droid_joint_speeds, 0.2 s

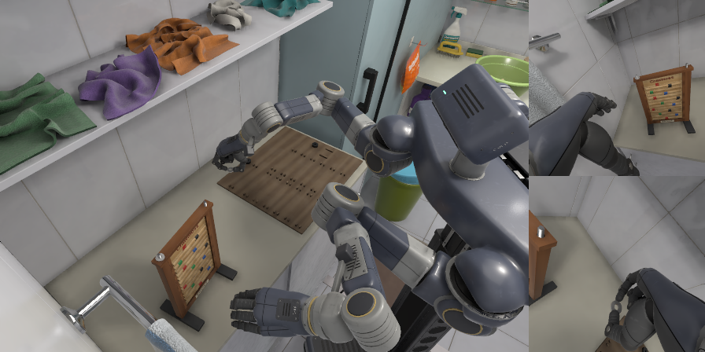R joints 66 94 -75 101 67 -82 53, 523 -323 1106, 0 0 -100, 95 -31 0, 8, tips 18 30 107, 19 62 108, 7 45 63, -10 42 56, -22 42 51. L joints -43 99 63 115 -53 -116 -61, 465 166 1200, 15 -35 -92, -95 19 -23, 96, tips 15 12 123, 21 -106 124, 4 -106 125, -13 -107 122, -28 -104 102. Torso joints 608. Base. Camera 505 461 1852, -8 -71 -70, -99 11 0

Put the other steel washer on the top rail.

[-0.58, 0.33, 0.17, -0.31, 0.21, -0.25, 0.11, 1.00, 0.000, 0.000, 0.000, 0.000, 0.000, 0.000, 0.000, 0.000, 0.000, 0.000, 0.000, 0.000, 0.000, 0.000, 0.000, 0.00, -0.01, 0.01, 0.01, 0.01, 0.00, -0.01, 0.00, 0.000, 0.000, 0.000, 0.000, 0.000, 0.000, 0.000, 0.000, 0.000, 0.000, 0.000, 0.000, 0.000, 0.000, 0.000, 0.006, 0.000, 0.000, 0.00]
